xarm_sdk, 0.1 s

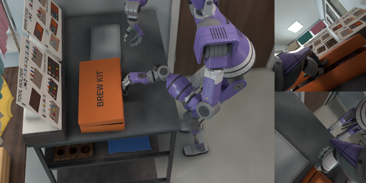R 428 -156 942, 58 19 -79, -80 -1 -60, 21, tips 15 29 124, 21 65 126, 4 64 125, -12 65 122. L 475 96 872, 65 3 -76, -76 -3 -65, 0, tips 15 -43 123, 20 -51 125, 4 -48 124, -12 -52 121. Base. Camera 529 1314 2507, -6 -58 -81, -99 12 -2
right.set_servo_cartesian([427.7, -155.6, 942.2, -142.8, 8.6, -83.0])
right.set_gripper_position(183)
right.move_thumb(15.4, 28.9, 124.0)
right.move_index(20.8, 64.7, 125.5)
right.move_middle(3.8, 64.4, 125.0)
right.move_ring(-12.1, 64.9, 121.8)
left.set_servo_cartesian([474.7, 96.3, 871.9, -139.6, 0.0, -87.7])
left.set_gripper_position(0)
left.move_thumb(14.8, -42.7, 122.9)
left.move_index(20.1, -51.4, 124.7)
left.move_middle(4.2, -48.3, 124.2)
left.move_ring(-12.2, -51.5, 120.6)
base.move(0.0, 0.0, 0.0)

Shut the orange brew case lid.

right.set_servo_cartesian([427.6, -155.6, 942.3, -142.8, 8.6, -83.0])
right.set_gripper_position(185)
right.move_thumb(15.3, 28.4, 124.6)
right.move_index(21.0, 65.5, 125.3)
right.move_middle(4.5, 64.5, 124.9)
left.set_servo_cartesian([472.8, 95.8, 862.2, -138.2, -0.3, -88.2])
left.move_thumb(14.8, -41.7, 122.9)
left.move_index(21.1, -51.4, 124.7)
left.move_middle(4.1, -49.3, 124.2)
left.move_ring(-12.2, -52.5, 121.6)
base.move(-0.1, 0.0, 0.0)
